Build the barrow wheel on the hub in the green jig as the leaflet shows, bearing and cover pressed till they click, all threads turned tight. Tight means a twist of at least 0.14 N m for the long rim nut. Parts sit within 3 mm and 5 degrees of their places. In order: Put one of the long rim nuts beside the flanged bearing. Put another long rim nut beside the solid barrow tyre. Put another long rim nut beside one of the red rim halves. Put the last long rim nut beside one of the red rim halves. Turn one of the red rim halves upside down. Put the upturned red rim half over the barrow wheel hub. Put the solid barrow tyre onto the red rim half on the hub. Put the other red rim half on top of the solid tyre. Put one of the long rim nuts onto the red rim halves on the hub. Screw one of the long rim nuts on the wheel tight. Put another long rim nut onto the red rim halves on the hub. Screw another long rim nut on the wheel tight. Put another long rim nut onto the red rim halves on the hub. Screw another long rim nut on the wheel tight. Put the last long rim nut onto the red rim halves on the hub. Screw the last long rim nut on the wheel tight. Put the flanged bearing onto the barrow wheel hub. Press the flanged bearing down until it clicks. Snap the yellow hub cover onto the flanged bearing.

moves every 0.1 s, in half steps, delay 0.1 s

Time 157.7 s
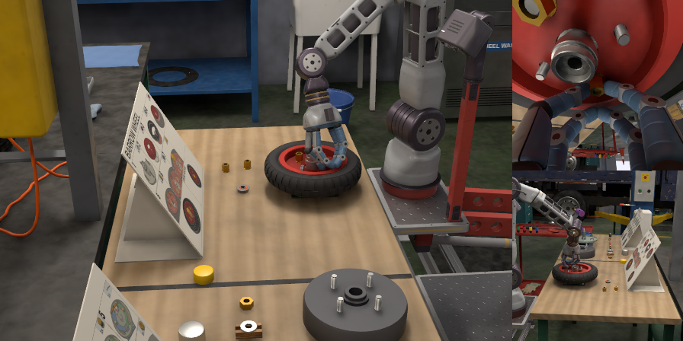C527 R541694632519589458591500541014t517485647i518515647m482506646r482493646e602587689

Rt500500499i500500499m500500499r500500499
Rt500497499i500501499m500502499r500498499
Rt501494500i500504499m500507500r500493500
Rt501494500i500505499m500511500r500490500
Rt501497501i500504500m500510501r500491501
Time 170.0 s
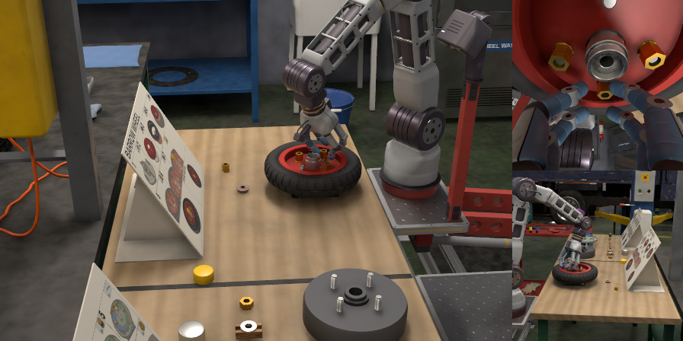C527 R541693651529589535424500565024t518481647i518522647m482519646r482481647e589589678

R479500534i500494499
R459502500i500498499
R460502467i500501500
R487500453t500503499i500502500
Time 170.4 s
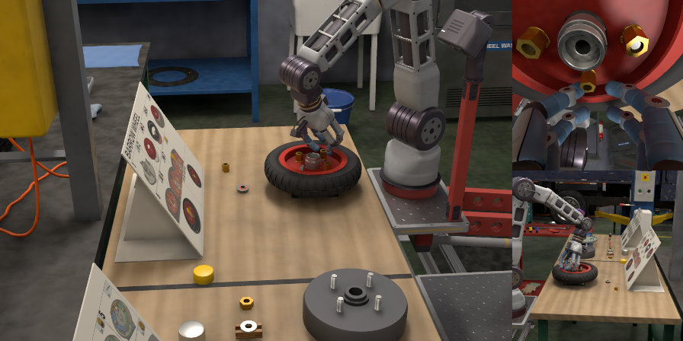C527 R540693657530589534424500565023t518478647i518517646m482519646r482481647e589589680

R519500465t501507498
R543500501
R540500534t500501500
R514500548i500497500
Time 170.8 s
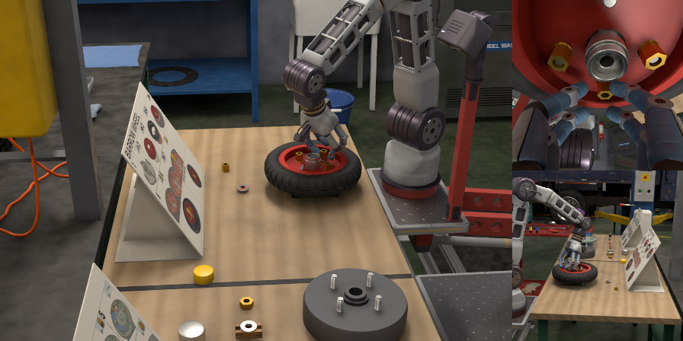C527 R543693652529589535424500565027t519482646i518525647m482519646r482481647e589589678

R479502534i500494499
R459500500t500499501i500498500
R460500467
R487500453
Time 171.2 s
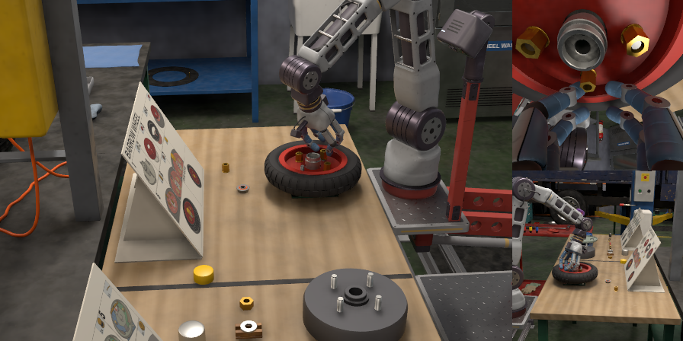C527 R540693657530589534424500565023t518479647i518517646m482519646r482481647e589589680

R520500463t501507498
R541500500t500503499
R540502534t500500499
R514500548
